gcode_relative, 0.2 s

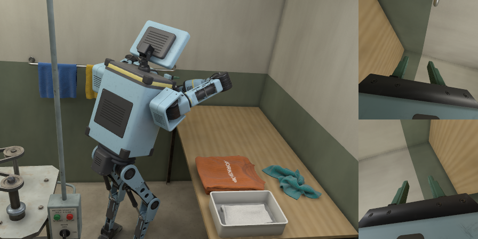R 490 -91 1123, 98 1 -18, -18 1 -98, 50. L 493 84 1122, 98 -3 -18, 18 -1 98, 50. Base. Camera -1185 -1231 1981, 71 53 -47, 64 -76 11

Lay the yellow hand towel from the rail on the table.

M100 (base) -5.2 23.8 6.8
